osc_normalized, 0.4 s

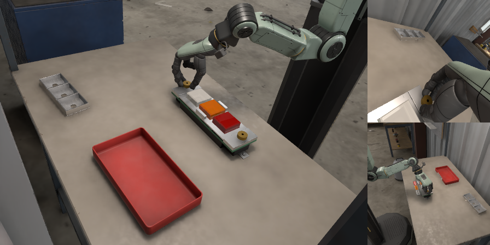R 419 -263 70, 0 0 -100, 23 -97 0, 18, tips 20 38 149, 31 74 150, 8 76 150, -13 48 77. Base. Camera 1071 214 597, -61 -44 -65, -65 75 10

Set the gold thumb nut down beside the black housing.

[0.001, -0.006, 0.001, 0.001, 0.003, 0.343, 0.94, 0.001, 0.008, -0.003, -0.001, -0.015, -0.004, 0.000, -0.010, -0.006, 0.000, 0.004, -0.023, 0.000, 0.000, 0.000]
